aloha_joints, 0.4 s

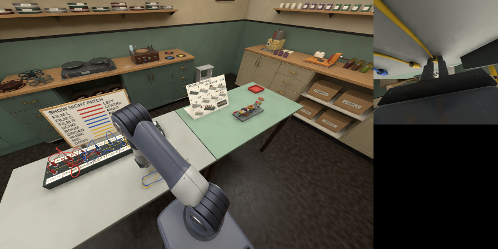R joints -21 62 101 -83 50 -23, 498 -16 15, 36 -68 -64, 88 47 0, 14. Torso joints 584. Base. Head -31 45. Camera 11 112 762, 60 -37 -71, -52 -85 0
[-0.359, 1.076, 1.755, -1.440, 0.874, -0.406, 0.13, 0.584, 0.000, 0.000, 0.000, -0.549, 0.787]

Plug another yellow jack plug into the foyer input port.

[-0.360, 1.060, 1.765, -1.428, 0.874, -0.420, 0.00, 0.583, 0.000, 0.000, 0.000, -0.548, 0.788]
